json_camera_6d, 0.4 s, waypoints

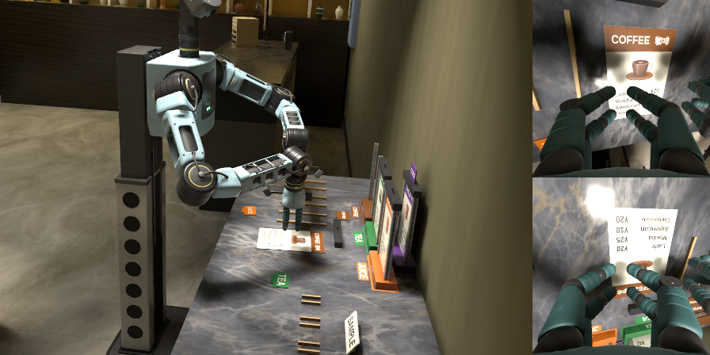R 77 139 1674, -4 84 54, 6 -54 84, 13, tips 19 -14 131, 19 15 131, -19 15 131, -19 -15 131. L 84 94 1799, -6 99 12, -4 11 -99, 14, tips 19 15 131, 19 -15 131, -19 -15 131, -19 15 131. Base. Camera 782, 5 -94 -34
{"right": {"position": [0.077, 0.139, 1.674], "rotation": [-0.997, -0.066, 0.033, 0.063, -0.538, 0.841], "gripper": 0.013, "thumb": [0.019, -0.014, 0.131], "index": [0.019, 0.015, 0.131], "middle": [-0.019, 0.015, 0.131], "ring": [-0.019, -0.015, 0.131]}, "left": {"position": [0.084, 0.094, 1.799], "rotation": [0.997, 0.068, -0.035, -0.043, 0.115, -0.992], "gripper": 0.014, "thumb": [0.019, 0.015, 0.131], "index": [0.019, -0.015, 0.131], "middle": [-0.019, -0.015, 0.131], "ring": [-0.019, 0.015, 0.131]}, "base": [0.000, 0.000, 0.000]}

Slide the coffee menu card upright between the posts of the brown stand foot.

{"right": {"position": [0.076, 0.207, 1.704], "rotation": [-0.997, -0.066, 0.033, 0.063, -0.538, 0.841], "gripper": 0.013, "thumb": [0.019, -0.015, 0.131], "index": [0.019, 0.015, 0.131], "middle": [-0.019, 0.015, 0.131], "ring": [-0.019, -0.015, 0.131]}, "left": {"position": [0.083, 0.164, 1.825], "rotation": [0.997, 0.066, -0.027, -0.034, 0.116, -0.993], "gripper": 0.014, "thumb": [0.019, 0.016, 0.131], "index": [0.019, -0.015, 0.131], "middle": [-0.019, -0.015, 0.131], "ring": [-0.019, 0.015, 0.131]}, "base": [0.000, 0.000, 0.000]}
